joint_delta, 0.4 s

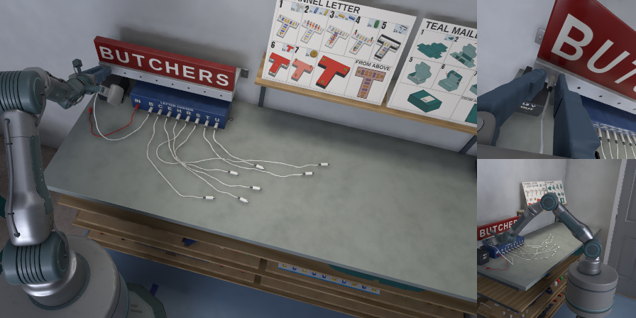R joints -15 43 99 46 -37 141, 810 90 178, 90 -21 -37, -16 -97 17, 20. Torso joints 167. Base. Camera -260 -477 1255, 57 1 -82, 12 -99 7

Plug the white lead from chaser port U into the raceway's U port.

R471422625498455534500 B500500500
